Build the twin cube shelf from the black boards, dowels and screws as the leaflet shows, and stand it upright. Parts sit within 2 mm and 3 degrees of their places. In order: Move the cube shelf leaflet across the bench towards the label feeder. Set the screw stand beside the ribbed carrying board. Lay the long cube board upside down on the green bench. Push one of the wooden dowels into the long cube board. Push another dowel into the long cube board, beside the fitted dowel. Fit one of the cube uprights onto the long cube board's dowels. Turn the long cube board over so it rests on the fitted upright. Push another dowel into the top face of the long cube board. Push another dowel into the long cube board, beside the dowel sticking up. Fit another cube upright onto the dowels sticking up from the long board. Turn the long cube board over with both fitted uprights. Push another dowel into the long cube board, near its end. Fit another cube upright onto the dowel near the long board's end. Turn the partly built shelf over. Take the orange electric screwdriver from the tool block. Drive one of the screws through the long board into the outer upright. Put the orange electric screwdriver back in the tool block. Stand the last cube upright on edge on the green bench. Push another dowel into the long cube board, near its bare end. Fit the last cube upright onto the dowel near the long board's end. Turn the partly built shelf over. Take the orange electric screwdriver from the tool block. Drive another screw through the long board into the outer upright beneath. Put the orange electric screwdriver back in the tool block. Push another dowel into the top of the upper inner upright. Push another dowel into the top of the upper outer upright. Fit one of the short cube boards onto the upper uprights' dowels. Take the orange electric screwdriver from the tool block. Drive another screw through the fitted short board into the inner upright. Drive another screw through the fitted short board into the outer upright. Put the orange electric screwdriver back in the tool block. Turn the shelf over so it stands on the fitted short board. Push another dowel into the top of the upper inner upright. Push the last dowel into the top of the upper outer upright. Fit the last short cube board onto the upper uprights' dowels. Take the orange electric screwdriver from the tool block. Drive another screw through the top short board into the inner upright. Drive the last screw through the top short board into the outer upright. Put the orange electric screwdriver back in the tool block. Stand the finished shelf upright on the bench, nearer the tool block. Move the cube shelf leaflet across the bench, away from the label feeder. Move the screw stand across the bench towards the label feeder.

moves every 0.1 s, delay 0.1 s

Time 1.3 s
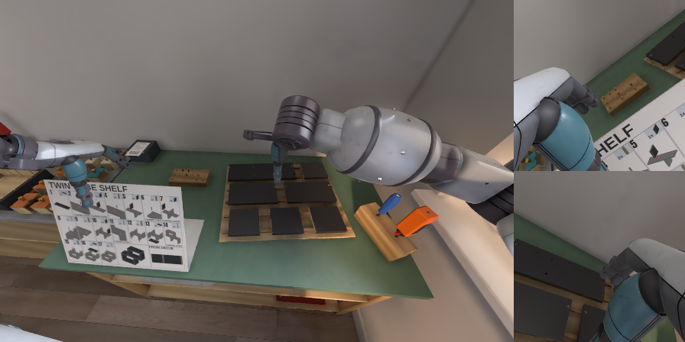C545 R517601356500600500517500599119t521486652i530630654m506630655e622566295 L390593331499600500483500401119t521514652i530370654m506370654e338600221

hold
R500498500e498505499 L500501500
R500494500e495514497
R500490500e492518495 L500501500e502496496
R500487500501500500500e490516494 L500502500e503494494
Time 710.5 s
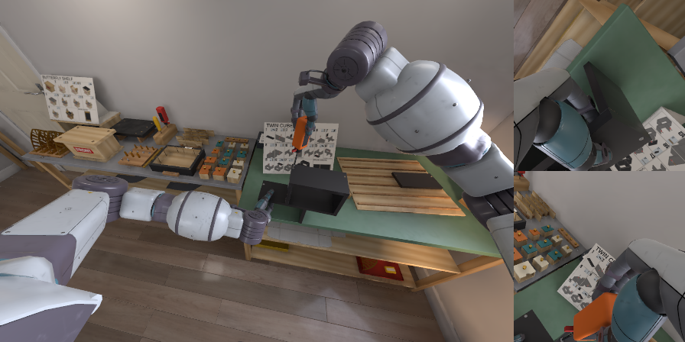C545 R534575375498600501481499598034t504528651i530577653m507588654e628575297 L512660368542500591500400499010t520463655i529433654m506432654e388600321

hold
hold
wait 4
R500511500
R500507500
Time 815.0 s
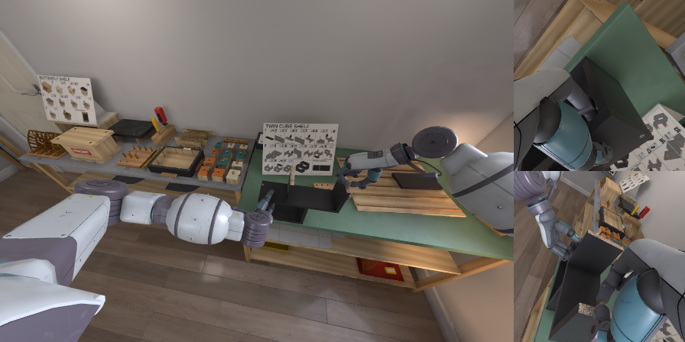C545 R581620351492600505410491542000t524546632i528569635m509556579e658584240 L513656365540499592500400499010t522461654i530431655m506430655e388602319

hold
Rt501510496i501491496m500500501 Lt501473491i499514494m500507497
Rt503517492i503485491 Lt503463485i499521491m500510495
Rt503519490i503483490 Lt503462484i499522490
Rm500500499 Lt503462484m501511495
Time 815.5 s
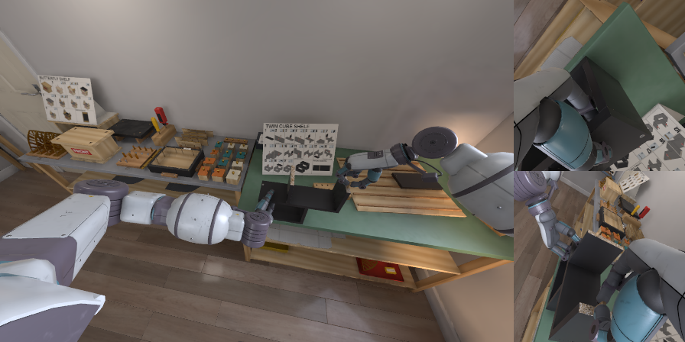C545 R581620350492600505410491542000t524546632i527568634m509556580e658584240 L513656365540499592500400499009t521460654i530431655m506431654e389602319

R499505501t503519490
R499508500 L500503500
R499510500 L500504500
R499511500 L500505500
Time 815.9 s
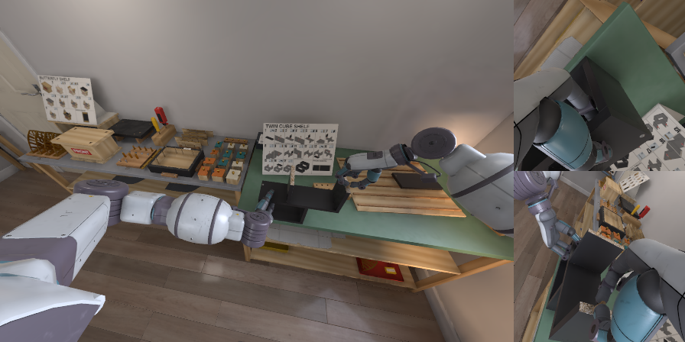C545 R581620351492600505410491542000t524546632i529568635m509556579e658584240 L513656365540499592500400499009t522460654i530431655m507431654e389602319

R499513501 L500506500
R500514501 L500506500
R500514501 L500507500
R499513501
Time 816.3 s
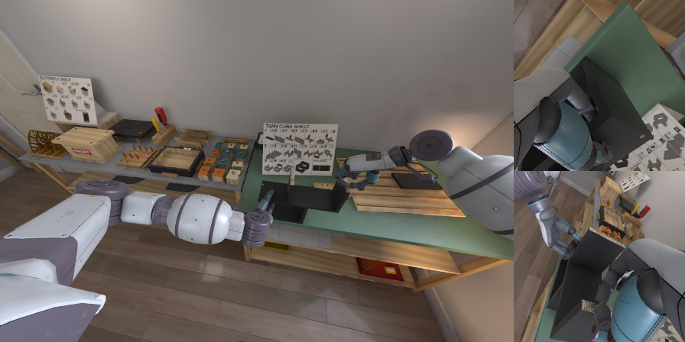C545 R581623351492600505410490542000t523546631i529568635m509556579e658585241 L513656365540498592500400499009t522461654i530432654m507432654e389603320

R499512501
Lt504461484i499522490
R500506501 L500504500
R500502501 L500502500
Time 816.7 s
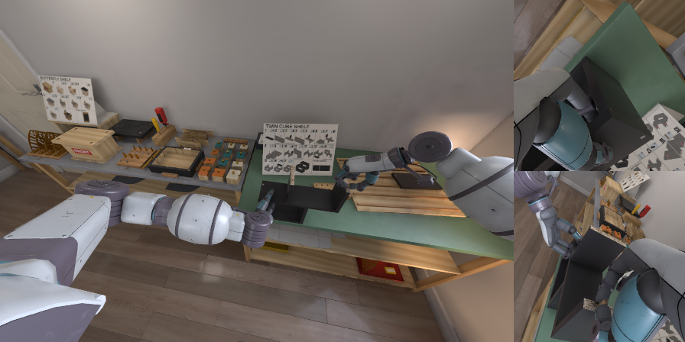C545 R581623351492600505410490542000t523546632i529568634m509556579e658585241 L513656365540498592499400498009t522462654i529433654m507433654e389603320

R499499501 L501500500
R499496501 L501499500
hold
Ri502483489
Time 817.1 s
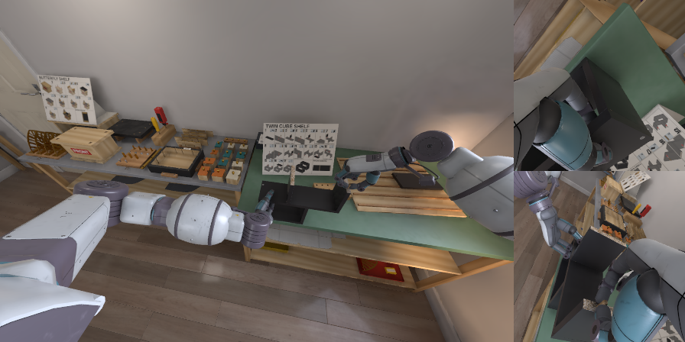C545 R581622350492600505410491542000t523546632i529568635m509556579e657585239 L512656364540499592500400499009t521462654i525434654m507433654e388602319

R499497500
hold
hold
Rt504516491i502485490 L501501499
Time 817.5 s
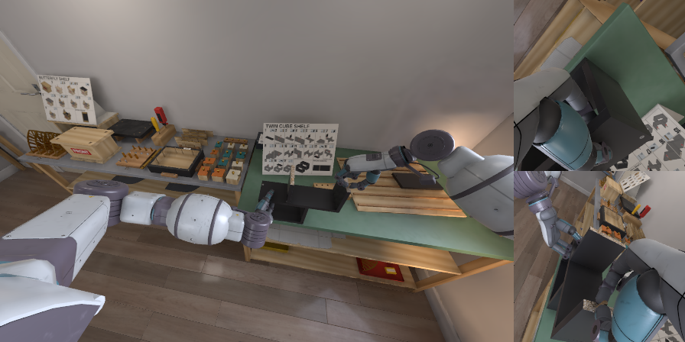C545 R581622350492600505410491542000t522546633i528568635m509556579e658585240 L513656364540499592500400499008t521462654i525433654m507432654e388602319

Rt502507497i501493497 L501502499
Rt500499500i499500500
Ri500501500
R500497500i500502499
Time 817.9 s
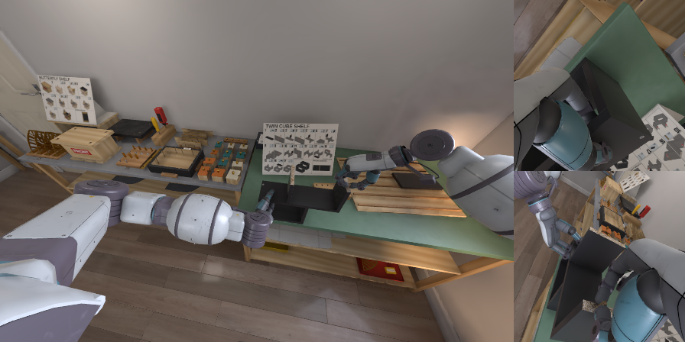C545 R581622350492600505410490542000t522544634i528568636m509556579e658585240 L513656364540499592500400499009t521462654i525433654m507432654e389602319

R500494500t500500499i500502500
R500492500t500499499i499503500
R500492500t500496499i499504500
R500494500t500497500i499504500m500499503
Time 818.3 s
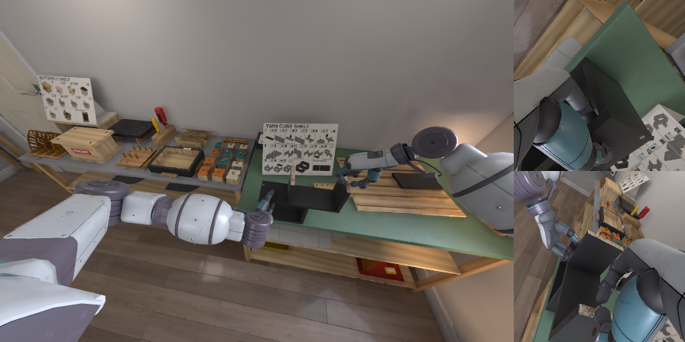C545 R581619351492600505410490542000t522544633i528570635m509556579e658584240 L513656364540499592500400499009t521462654i525433654m507432654e389602319

Rt501499500i499503500m500499507 Lt504461485i504522490m500510495
R500500500m500500507
Rt502501500m500500508
Rm500500507
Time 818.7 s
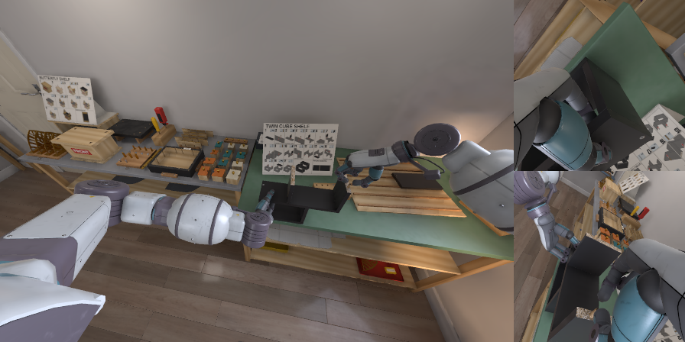C545 R581617351492600505410491542003t523541633i527574635m509555585e658584241 L513656364540499592500400499009t521462654i525433654m506432654e389602319

Rm500499506
Rt500502500i500499500 Lt504458482i504525488m500511494
Rt500505500i500495500 Lt505456481i504526487
hold
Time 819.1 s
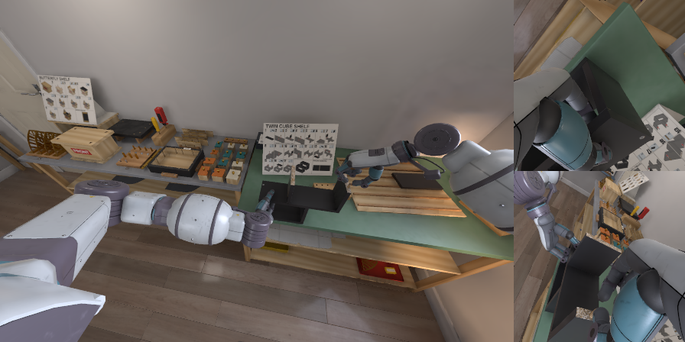C545 R581617351492600505410491542001t524543633i527574635m509554592e658584241 L513656364540499592500400499008t521462654i527433654m506432654e389603319

Ri500495500
Rt500503500i501495500 L499502500
Ri501495500
Rt500503500
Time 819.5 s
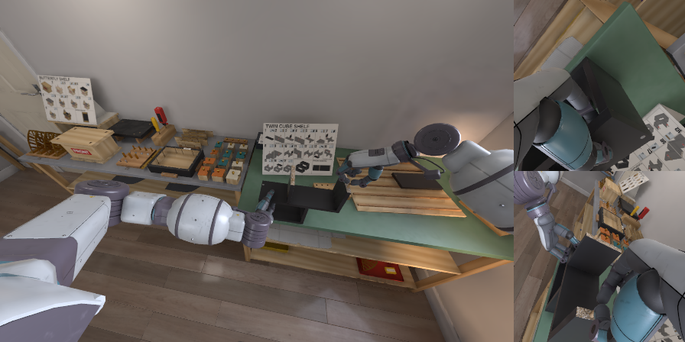C545 R581617351492600505410491542000t524547633i527568635m509554592e658584241 L513656364540499592500400499008t522462654i528433654m505433654e389603319

Rt500503500
Rt500501500
R500503500t500501499i500497499m500500499
R500505500m500500497
R500509500m500499496
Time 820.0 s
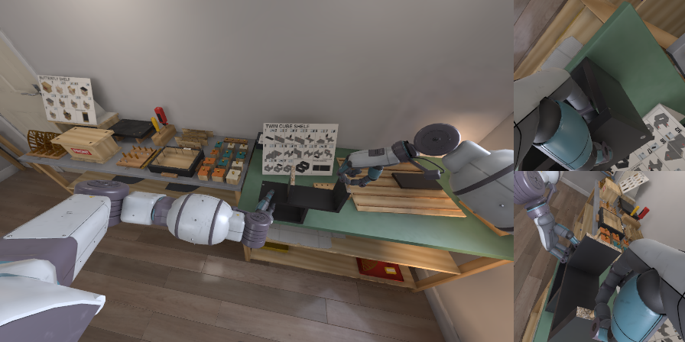C545 R581618351492600505410491542000t524548633i528566636m509554592e658584241 L513656364540499592500400499008t522462654i528433654m505433654e389603319

R500511500t501505498i501494497m500500496 L499503500
R500515500t502512495i503487492m500500497 L499505500
R500519500t502509497i502490494m500501497 L499507500
R500523500t501506499i501492497 L499508501t503455480
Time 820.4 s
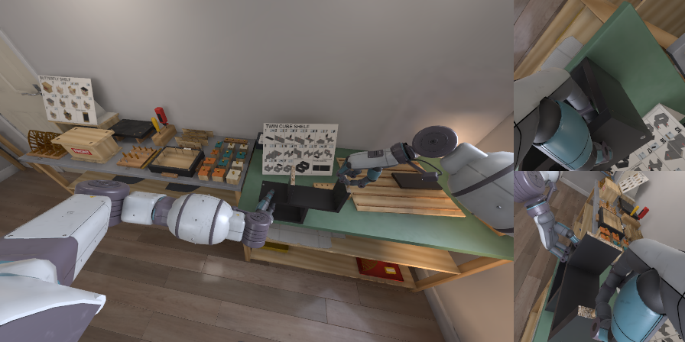C545 R581620352492599506410490542000t524550630i528565635m509554587e658585241 L513656365540499592499400499008t522462654i529434654m505433654e389603320

R500525500t501503501i501495499 L499509501
R501526500t501501502i501496500m500500501 L499510500t505454480i500524488
R501527500 L499510500
R500528501 L499510501
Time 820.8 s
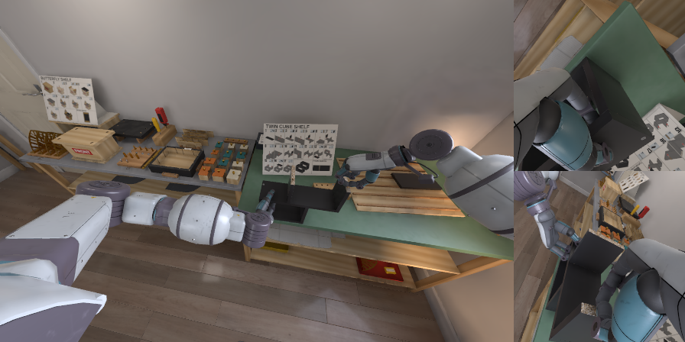C545 R581622352492600506410490542000t523552627i528567636m509555586e658586241 L514657366540498592499400498009t522465654i529436653m506435653e390604320

R499527502 L499510501
R499527502t502500506i501492497m500500501 L499511501
R499528501
hold
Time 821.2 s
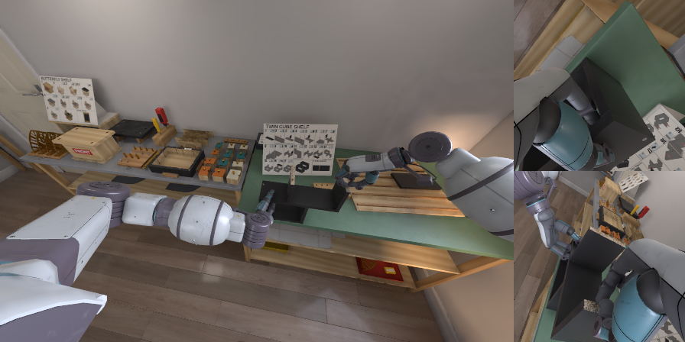C545 R582623352491599506410490542000t523552625i528568635m509555587e658586242 L514658366540498592499400498009t522466655i530438653m506437652e390604320

Rt502502506i501490497
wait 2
Rt502503506i501488496m500500499
hold
Rt503504505m500500498
Ri502487495
R499526502t503505504 Lt504452481i499518491m501505497
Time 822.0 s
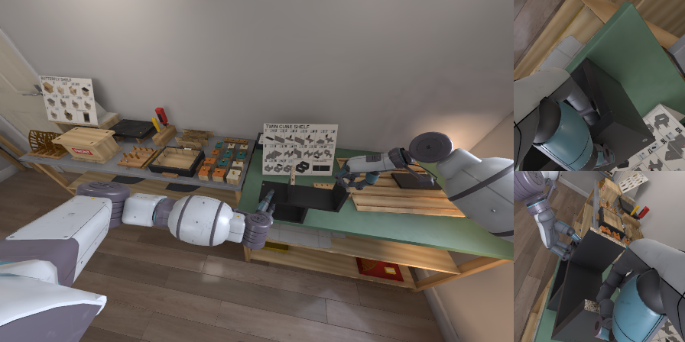C545 R581623352491599506410489542000t522552624i527569635m509555586e658586241 L513658366540498592499400498009t522467655i530438653m506437651e390604320

R499519502t503502505i502492497m500500501 L499508502t503458485i499514493m501503498
R499511502t502495506i500500499m500500503 L499506502t502464488i499511495m500502499
R499505502t502490507i499506500 L499504502t502467490i500509496m500501500
R499498502t502489508i499507500m499500506 L499502501t502469491i501508497m499500500
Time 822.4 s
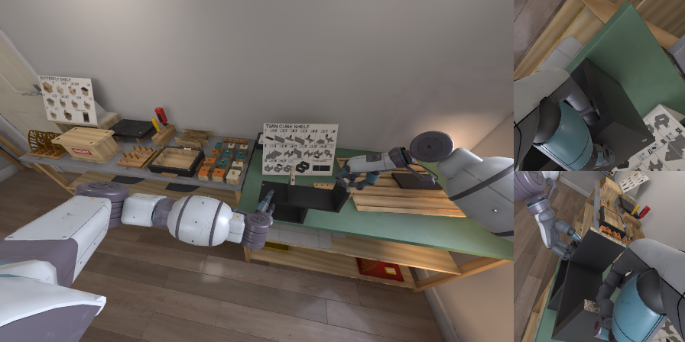C545 R581622351491599505410490542000t523551625i528569635m509554588e657586240 L513657365540498592499400498009t522467655i528438653m506437652e389604319

R499491501t501487509i499507501m500499504 L499502501t502472492i500507497
R499485500t501489508i500503500m500500503e502491502 Lt501474493
R500480500t500495504m500500501e502489503 Lt501476493m501502499
R500481500t500501500 Lt501477494
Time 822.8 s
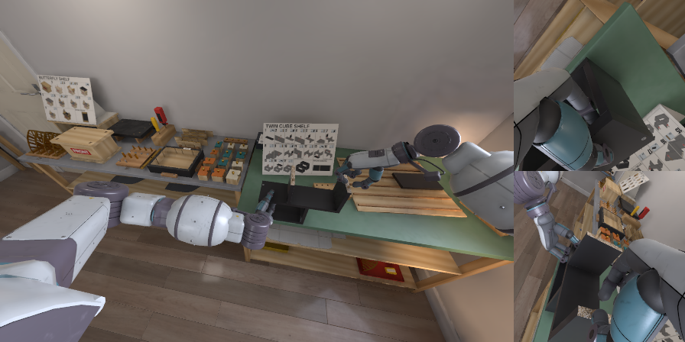C545 R580617350492600505410491542007t525538635i527576635m509554592e658584240 L513656364540499592500400499010t522465654i529435654m505434653e388603318

R500489501 Lt501478494i500509496
Rt500503498 Lt501479495
hold
Li500508497
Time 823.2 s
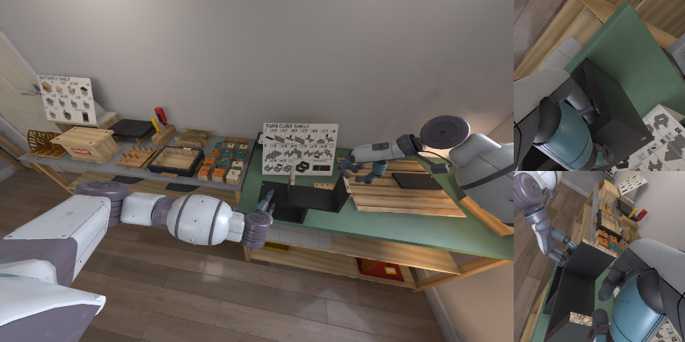C545 R581612350492600506410491542005t525540634i527576635m509554593e658582241 L513656364540499592500400499010t522464655i529435654m506434653e389603319

Lt501479494
hold
R500505500 L500505500
R500506500
R500507500
hold
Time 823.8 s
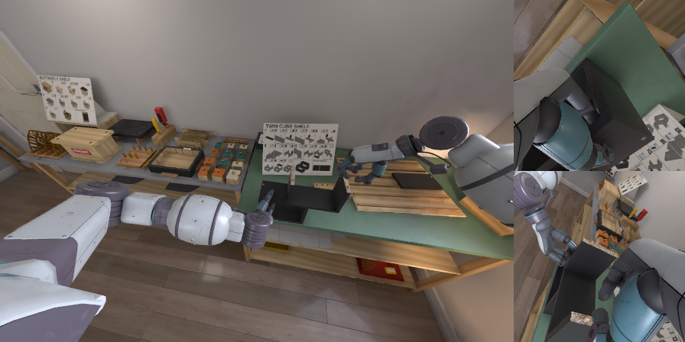C545 R581613350492600505410491542004t525541633i527576635m509554593e658582241 L513657364540499592500400499010t522464655i529435654m506434653e389603319

R500504501
hold
hold
R500493500 L500503500
R500485500 L500502500
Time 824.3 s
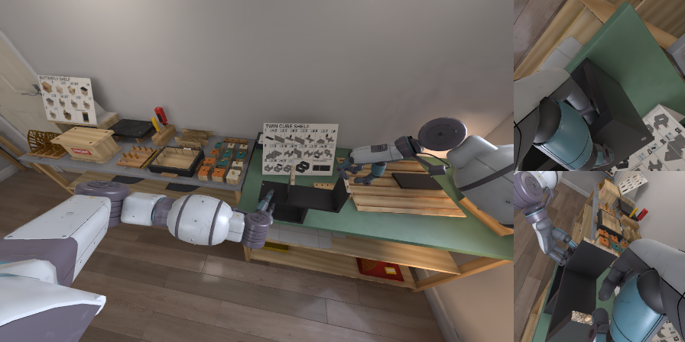C545 R581613351492600505410491542004t525541633i527576635m509554593e658582242 L513657364540499592500400499010t522465655i529435654m506434653e389603319

R500486501
R500496501 L500502500t501480495
hold
hold
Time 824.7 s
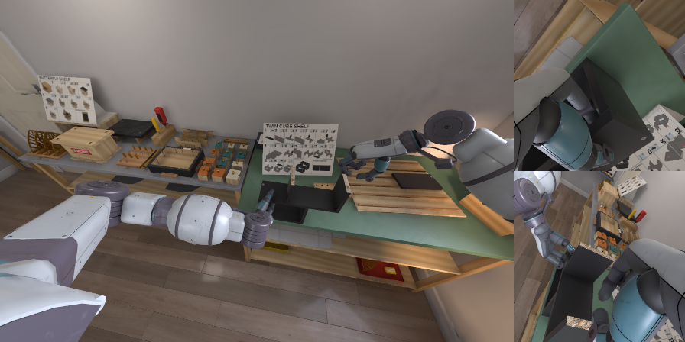C545 R581608350492600505410491542004t525541633i527576635m509554593e658581242 L513656364540499592500400499010t522464655i529434654m506434653e389603319

hold
hold
R500500500
hold
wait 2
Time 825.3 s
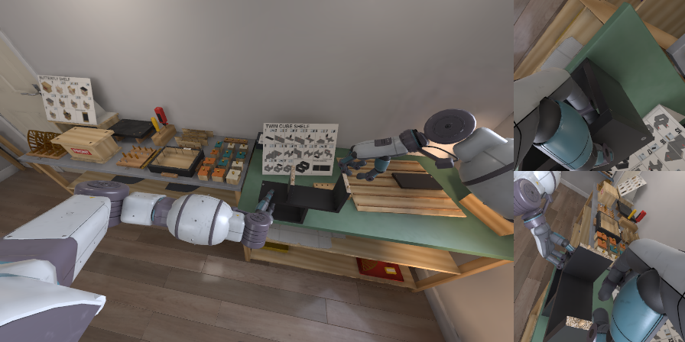C545 R581608350492600505410491542004t525541633i527576635m509554593e658581242 L513656364540499592500400499010t522464655i529434654m506434653e389603319

Rt500500501i499501502
Rt500493508i498509511m500501510
Rt499477518i498528519m498512535
Rt501461519i502544516m497545556
Rt500459512i504541507m497572550
Rt499468502i505525500m499555527
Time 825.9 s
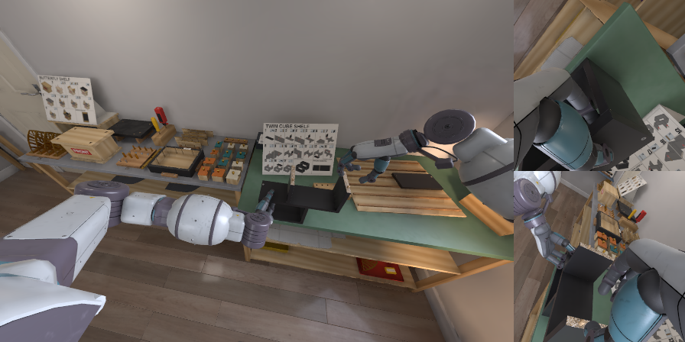C545 R581608350492600505410491542063t525512653i526612655m506578641e658581242 L513656364540499592500400499010t522464655i529435654m506434653e389603319

Rt497483498i503510498m501532504
Rt497492498m501514499
hold
Rm500506500
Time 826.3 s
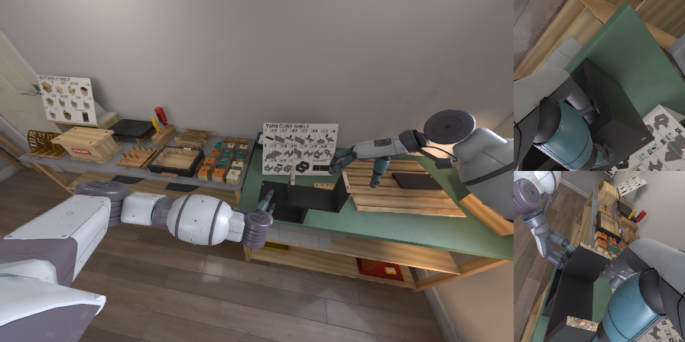C545 R581608350492600505410491542117t522488652i529626655m506624654e658581242 L513657364540499592500400499010t522464655i529435654m506434653e389603319

L499502500
hold
L498502500 B500498500
L497502500 B500497500
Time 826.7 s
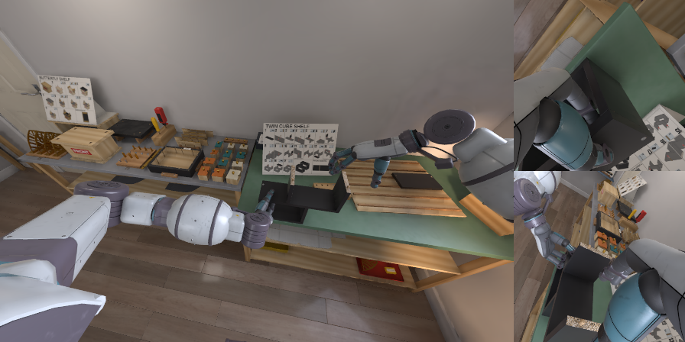C545 R581608350492600505410491542119t522486652i529624655m506630654e658581242 L513657364540499592500400499010t522465655i529435654m506434653e388603319

L496502500 B501496500
L495502500 B501496500
L494502500 B501495500
L493502501t502480495i500509497 B500494500
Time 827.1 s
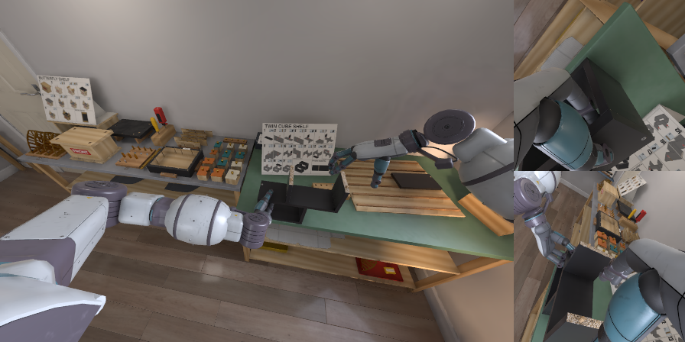C545 R581608350492600505410491542119t522486652i529624655m506630654e658581242 L511657364540499592500400499010t522465655i529435654m506434653e387602318

L492502501 B501492500
R501500500 L491502501 B501491500
L490502501 B501491500
L490501501 B501491500
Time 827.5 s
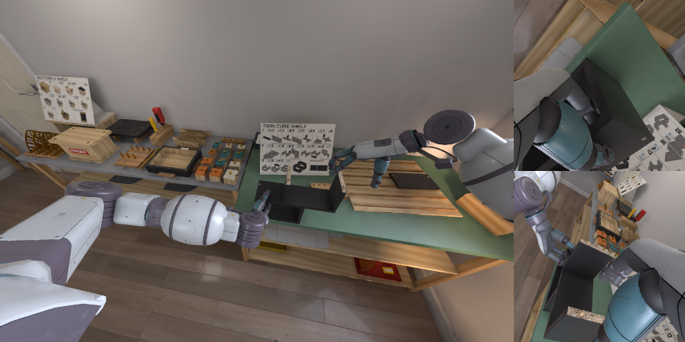C545 R581608350492600505410491542119t522486652i529624655m506630654e658581242 L508657365540499592500400499010t522465655i529435654m506434653e385601317

L488501501e491493498 B502490500
L487502501 B502488500
L487502501 B501487500
L486502501 B501487501
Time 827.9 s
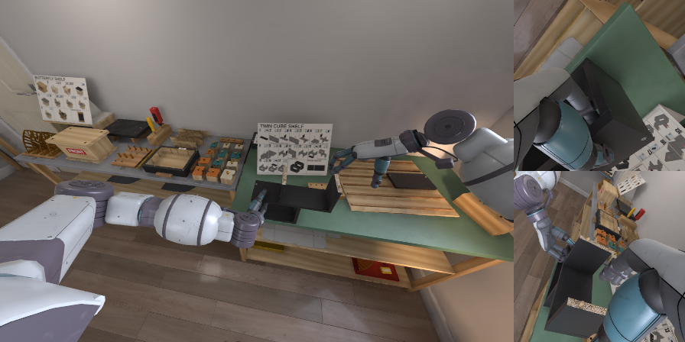C545 R581608350492600505410491542119t522486652i529624655m506630654e659581242 L504657365540499592500400499010t522465655i529435654m506434653e381599316

L486501501 B502487500
L485502501 B502486500
L484502501 B502485500
L484502501 B502484500
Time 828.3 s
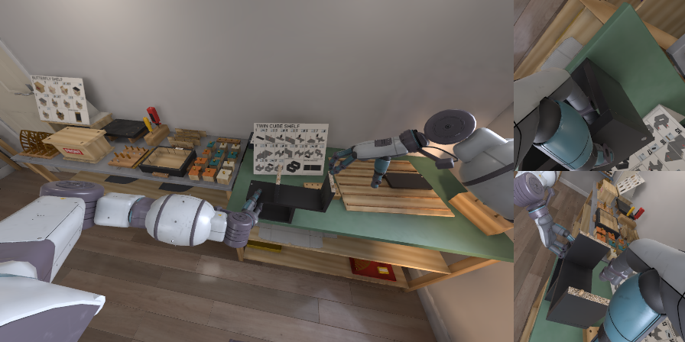C545 R581608350492600505410491542119t522486652i529624655m506630654e658581242 L499657365540499592500400499010t522465655i529435654m506434653e376597313

L483502501 B502484500
L482502501 B502484500
L482502501 B502483500
L482502501 B502483500
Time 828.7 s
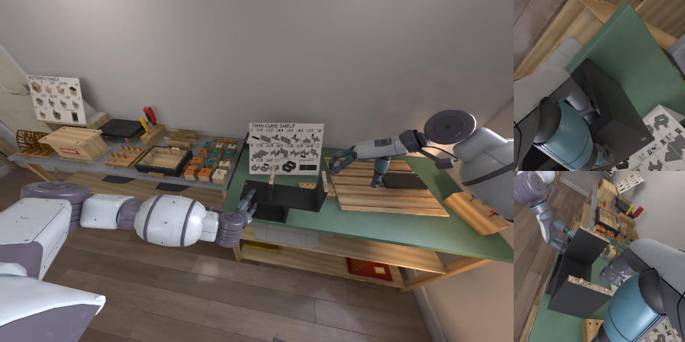C545 R581608350492600505410490542119t522486652i529624655m506630654e658581242 L492657365540499592500400499010t522465655i529435654m506434653e370594310

L481502501 B502483500
L481502501 B502482500
L481502501 B502482500
L481502501 B502482500
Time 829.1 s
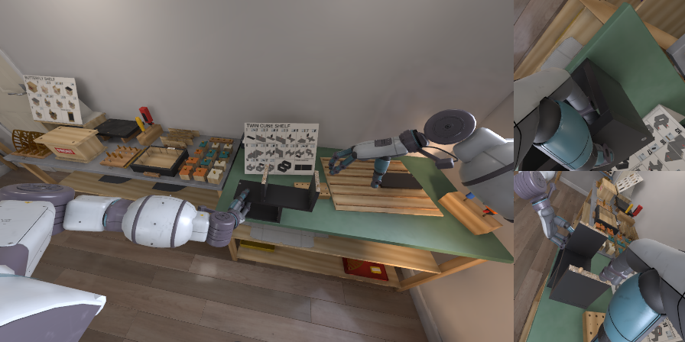C545 R581608350492600505410491542119t522486652i529624655m506630654e658581242 L485657366540499592500400499010t522465655i529435654m506434653e364591306

L481502501 B503482500
L480502501 B503482500
L481502501 B502482501
L481502502e488488491 B502482500
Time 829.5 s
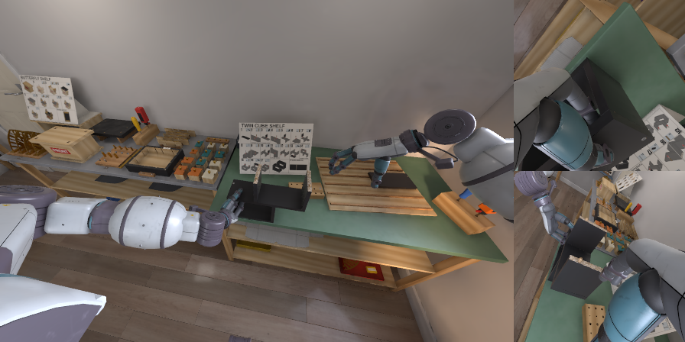C545 R581608350492600505410490542119t522486652i529624655m506630654e659581242 L476657366540499592500400499010t522465655i529435654m506434653e358587300

L480502501 B502481500
L480502501 B502482500
L481502501 B502482501
L481502501 B503483500
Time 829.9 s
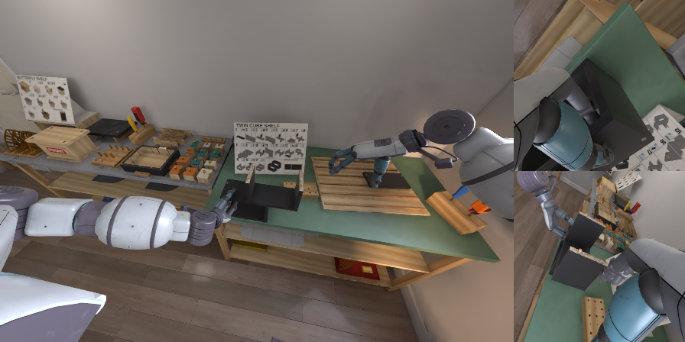C545 R581609351492600505410491542119t522486652i529624655m506630654e658581242 L470657367540499592500400499010t522465655i529435654m506434653e353584298

L481502501 B503483500
L482502501 B502483500
L482502502 B502483500
L483502501 B502484500
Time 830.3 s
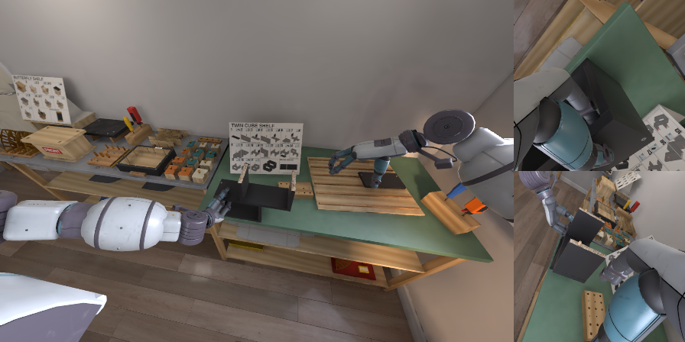C545 R581609351492600505410491542119t522486652i529624655m506630654e658581242 L463657367540499592500400499010t522465655i529435654m506434653e349580293

L483502501 B502485500
L484502502 B502485500
L484502501 B502485500
L485502501 B501486500
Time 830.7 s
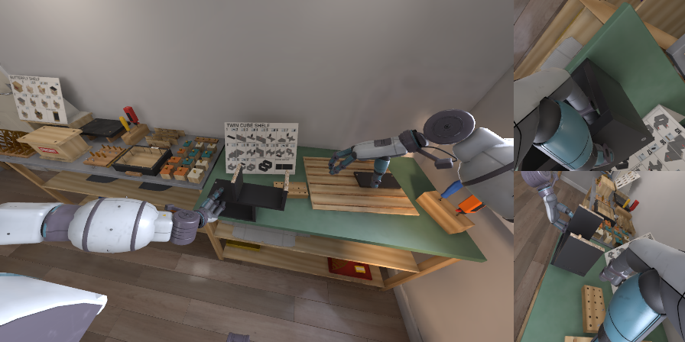C545 R581608351492600505410491542119t522486652i529624655m506630654e659581242 L456657367540499592500400499010t522465655i529435654m506434653e345576288

L486502501 B501487500
L487502501 B501488500
L487502501 B502488500
L488502501 B502489500
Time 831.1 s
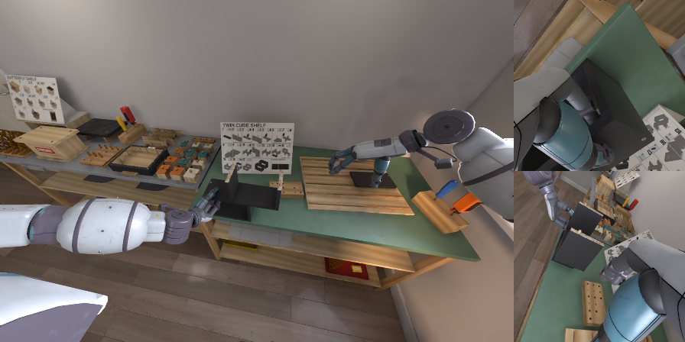C545 R581609351492600505410490542119t522486652i529624655m506630654e659581243 L450657368540499592500400499010t522465655i529435654m506434653e342574285

L489502501 B502490500
L490502501 B501491500
L491502501 B501492500
L492502501t503480495i500509496m500504498 B501493500
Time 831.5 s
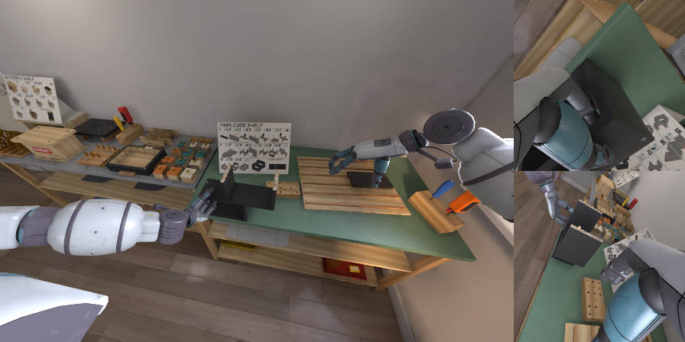C545 R581609351492600505410490542119t522486652i529624655m506630654e658581242 L446657368540499592500400499010t522465655i529435654m506434653e340572282

L493502501 B501493500
L493502501 B500494500
L494502501 B500495500
L496502500 B500496500
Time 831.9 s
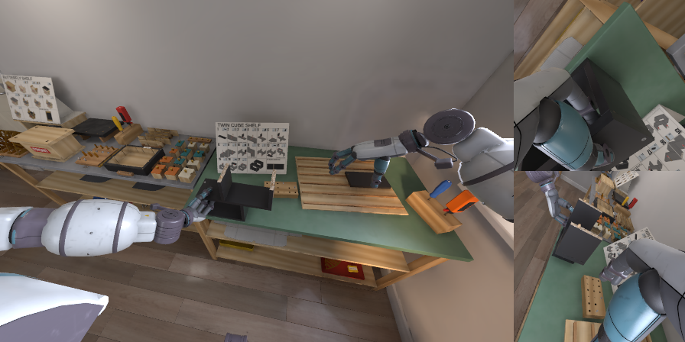C545 R581609351492600505410491542119t522486652i529624655m506630654e658581242 L444657368540499592500400499010t522465655i529435654m506435653e339571281

L497502500
L498502500 B501498500
L498502500
hold
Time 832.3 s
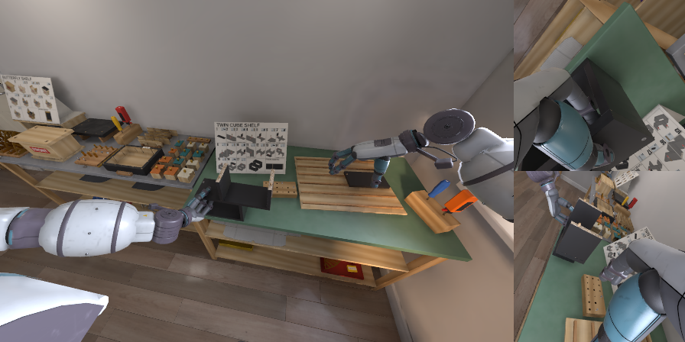C545 R581609351492600505410491542119t522486652i529624655m506630654e658581243 L442657368540499592500400499010t522465655i529435654m506435653e338570280

hold
hold
L500500500
Rt500503501i500503499m500497500
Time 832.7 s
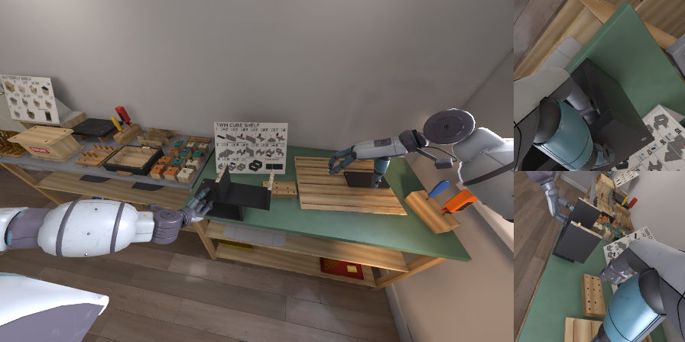C545 R581609351492600505410491542119t522486652i529624655m506630654e658581243 L442657368540499592500400499010t522465655i529435654m506435652e338570280

R502502503500501500500i500502499 L500501501
R506504505500503500500m500497500 L499501502
R513509511499506500500
R520514517499509500500
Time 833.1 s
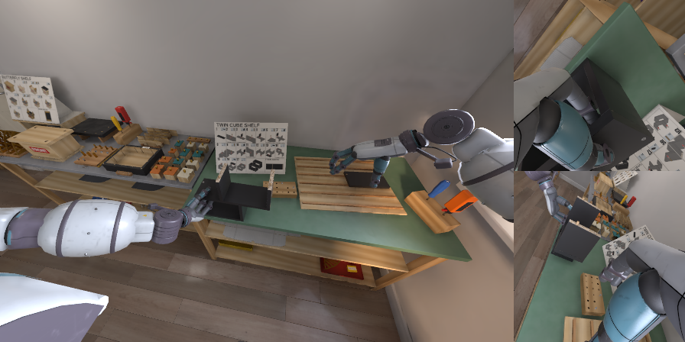C545 R582609352492600505410491543116t522489653i529622656m506628654e658581242 L442657368540499592500400499010t522465655i529435654m506434653e338570280

R525519524499512500500
R530523528500515499500
R533524530500516499500
R534524530499517499500
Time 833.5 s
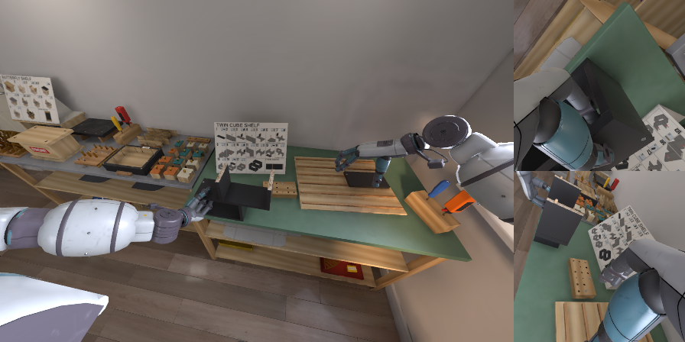C545 R592616361493600505419491557115t522489653i529621656m506627654e658583242 L442657368540499592500400499010t522465655i529435654m506434653e338570280

R534524530499517499500
R533525530500517498500
R534525530500516498500
R534524531500516498500
